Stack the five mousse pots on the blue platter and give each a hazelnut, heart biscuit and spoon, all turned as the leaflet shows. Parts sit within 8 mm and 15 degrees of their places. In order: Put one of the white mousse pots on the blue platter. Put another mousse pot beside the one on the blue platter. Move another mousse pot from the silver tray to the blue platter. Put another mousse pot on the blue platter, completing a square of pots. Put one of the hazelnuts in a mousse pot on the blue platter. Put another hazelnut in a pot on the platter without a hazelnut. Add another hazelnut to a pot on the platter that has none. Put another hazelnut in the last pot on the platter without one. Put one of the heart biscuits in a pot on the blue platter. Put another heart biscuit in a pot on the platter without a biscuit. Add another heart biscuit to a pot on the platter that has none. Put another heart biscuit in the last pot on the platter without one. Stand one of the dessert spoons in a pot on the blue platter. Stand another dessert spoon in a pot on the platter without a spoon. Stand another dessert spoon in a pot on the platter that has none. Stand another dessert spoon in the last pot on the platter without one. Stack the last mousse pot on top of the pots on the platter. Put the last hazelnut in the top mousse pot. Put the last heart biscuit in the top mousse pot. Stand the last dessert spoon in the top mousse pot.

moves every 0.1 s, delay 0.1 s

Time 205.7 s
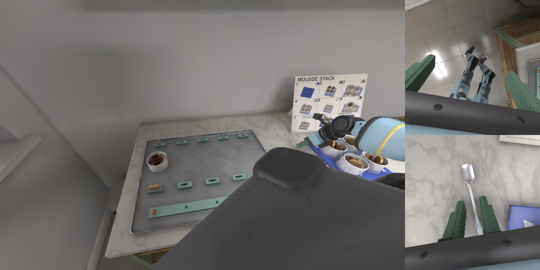C542 R622630374479589540588500547022e636555279 L402551218500600500536500593110e382528151 E461542

R500505500
R500505500
R500505500
R500505500
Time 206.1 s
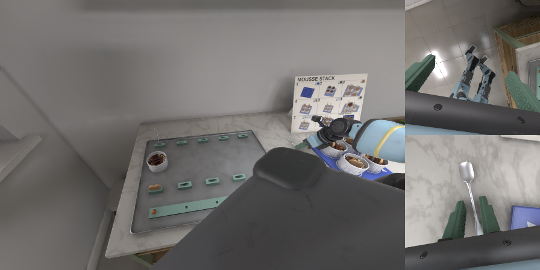C542 R622632374479589540588500547022e636556280 L402551218500600500536500593110e382528151 E461542

hold
hold
R500503500
R500501500
hold
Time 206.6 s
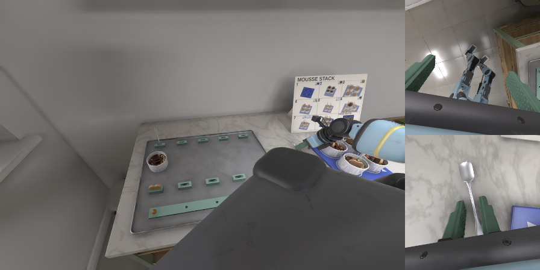C542 R622631374479589540588500547022e636556279 L402551218500600500536500593110e382528151 E461542

hold
R500501500500500500478
hold
hold
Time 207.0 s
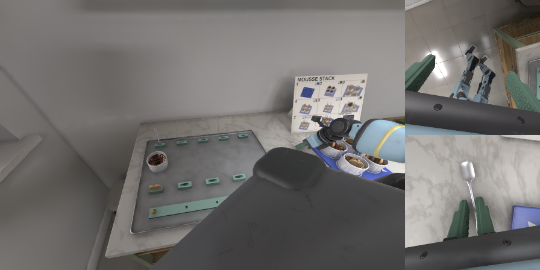C542 R622631374479589540588500547005e636556280 L402551218500600500536500593110e382528151 E461542

hold
hold
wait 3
R501493500e501501496
R500486500500499500500e501500496 Le500500500
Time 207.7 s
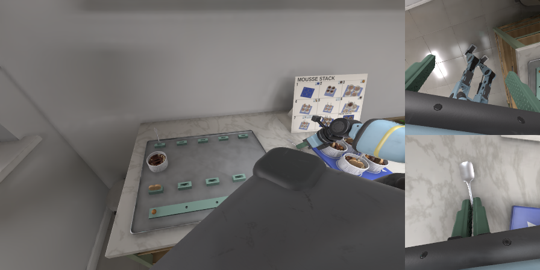C542 R622632374479589540588500547005e636556279 L402551218500600500536500593110e382527150 E461542

R498484499497493498500
R496487498493486496500
R493484500493484495500
R493488499492484494500
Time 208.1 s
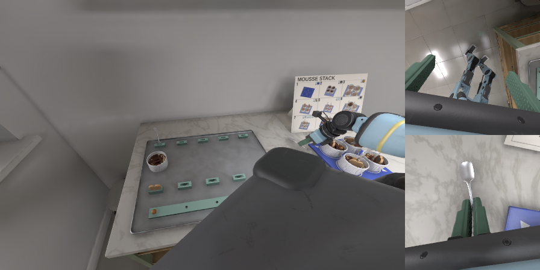C542 R621624374477592532581500559005e636553282 L402551218500600500536500593110e382528151 E461542

R491489499493483494500
R490490500493483494500
R489491500493484493500
R489492500494484492500
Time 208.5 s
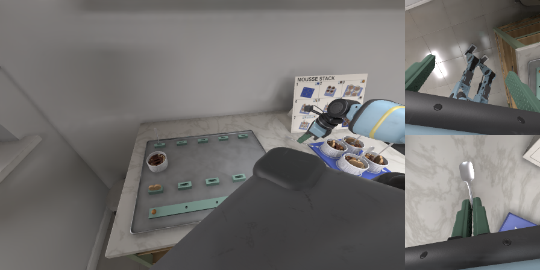C542 R617620373480597516563500577005e634549290 L402551218500600500536500593110e382528151 E461542

R489492501495484492500
R488493501495484492500e494498514
R488493501496484492500
R488494501496484492500
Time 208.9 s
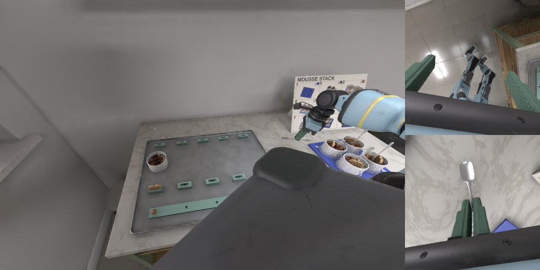C542 R612617374490599505542500591005e631548297 L401552218500600500536500593110e382528151 E461542

R488494502496483491500
R488494502497483491500
R488494502498484491500
R488495503499484491500
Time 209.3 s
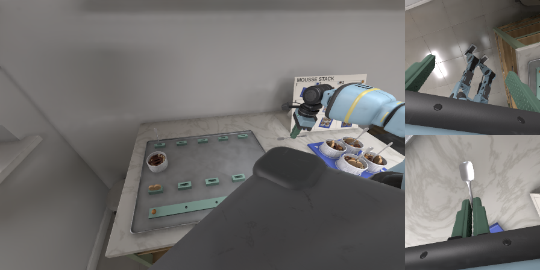C542 R607615374503600499518500598005e628547302 L401552218500600500536500593110e382528151 E461542

R488495504499484491500
R488495503500484491500
R488495503500484491500
R488496504501484491500
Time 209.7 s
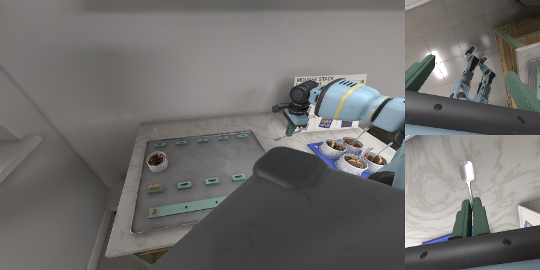C542 R601612376516599501493500600005e625546307 L401552218500600500536500593110e382528151 E461542

R488496504501484491500
R487496504502484491500
R487496505503483491500
R487496505503483491500e497502505
